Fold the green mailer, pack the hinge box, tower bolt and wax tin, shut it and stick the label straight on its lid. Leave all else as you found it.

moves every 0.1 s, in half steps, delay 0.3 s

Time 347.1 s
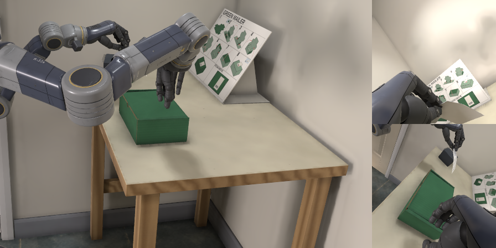C524 R494609539500600500471500596031t515524625i521570626m504570626r488570621l473572609e458580459 L461598618569560541447580473000t515459624i522450626m504446625r488453621l473451609e361647604

L539506415504496483500
L537512414504496483500
L532516414503498481500
L528520413505500481500
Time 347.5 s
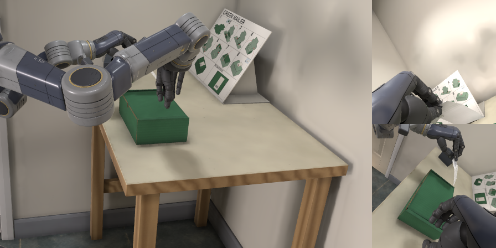C524 R494609539500600500471500596031t515524625i521570626m504570626r488570621l473572609e458580459 L471600599574550546457587474000t515459624i522450626m504446625r488454620l473451609e372645606

L523522418506500483500
L518516437505500485500e543484489
L510510460503500490500e532486494
L503506481500500496500
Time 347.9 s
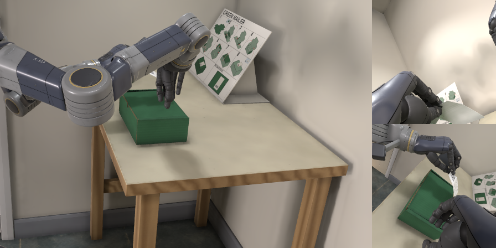C524 R494609539500600500471500596031t515524625i521570626m504570626r488570621l473572609e458580459 L478603579579537549470593477000t515459624i522450626m504446625r488454620l473451609e383642602

Lt505480492i497511495m500506497r500499501
hold
hold
hold
